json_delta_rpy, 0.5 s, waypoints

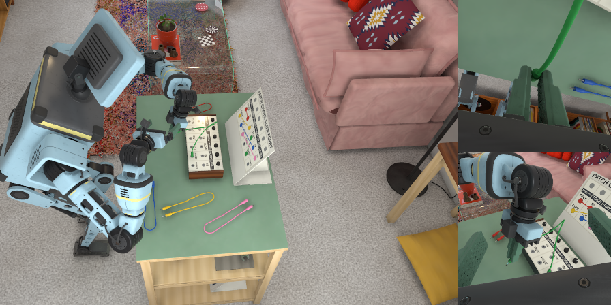R 439 -133 1112, 48 84 -27, 87 -40 29, 110. L 467 9 870, -31 -16 -94, 20 -97 10, 10. Base. Camera 464 -1159 2350, 13 58 -81, 99 -11 8

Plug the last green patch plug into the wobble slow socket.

{"right": {"position": {"x": 0.2, "y": 0.2, "z": -0.2}}, "left": {"position": {"x": 93.0, "y": -16.7, "z": 5.2}, "rotation": {"roll": 14.7, "pitch": -46.7, "yaw": -12.5}, "grip": 0.00}, "base": {"forward": -0.1, "left": 0.0, "turn_left": 0.0}}
